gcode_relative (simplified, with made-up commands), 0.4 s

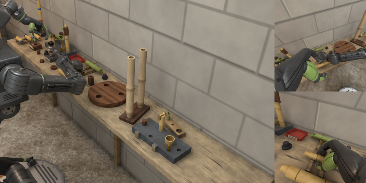R 532 203 36, 15 45 -88, 99 2 17, 28, tips 15 25 124, 24 67 125, 7 68 125, -10 40 66, -22 39 59. L 332 199 314, 0 -43 -90, -100 -1 0, 50, tips 15 -14 124, 23 -79 126, 6 -79 125, -10 -40 66, -21 -39 60. Base. Camera -283 -1355 971, 56 64 -53, 77 -64 4

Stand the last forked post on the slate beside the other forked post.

T1 G91 G1 X-0.3 Y1.1 Z-1.6 A0.0 B0.0 C0.0 S5.3
T1 M100 (thumb) 0.1 5.8 0.1
T1 M100 (index) 0.0 -6.1 0.1
T1 M100 (middle) -0.4 -6.7 0.1
T2 G91 G1 X0.0 Y0.0 Z0.0 A0.0 B0.0 C0.0 S49.8
